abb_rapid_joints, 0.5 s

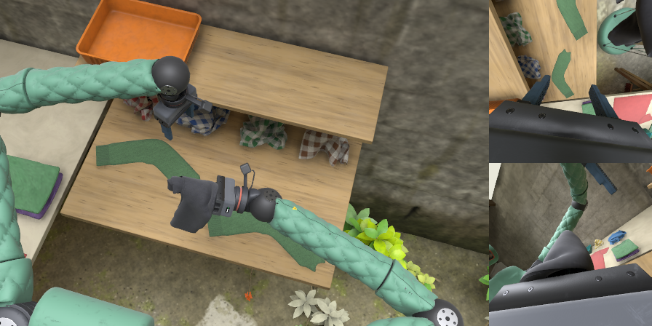R joints 77 59 -78 135 15 25 106, 516 -17 427, -16 96 23, 82 26 -51, 5. L joints 109 34 -82 108 110 -102 -34, 671 53 458, 0 0 -100, -93 36 0, 75. Torso joints 649. Base. Camera -19 -317 1705, 45 12 -89, 28 -96 1
T_ROB_R: MoveAbsJ [77.5,58.8,-77.7,134.9,15.3,25.0,106.5], vmax, fine, tool0;
T_ROB_R: g_MoveTo 4.9;
T_ROB_L: MoveAbsJ [108.7,34.4,-82.2,107.5,110.1,-102.3,-34.4], vmax, fine, tool0;
T_ROB_L: g_MoveTo 74.8;
Set_torso [648.6];
Set_base [0.0,0.0,0.0];

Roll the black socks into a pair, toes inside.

T_ROB_R: MoveAbsJ [88.0,60.5,-88.9,135.0,32.0,25.5,102.4], vmax, fine, tool0;
T_ROB_R: g_MoveTo 0.0;
T_ROB_L: MoveAbsJ [108.4,34.5,-82.3,107.8,109.9,-102.0,-34.4], vmax, fine, tool0;
Set_torso [652.8];
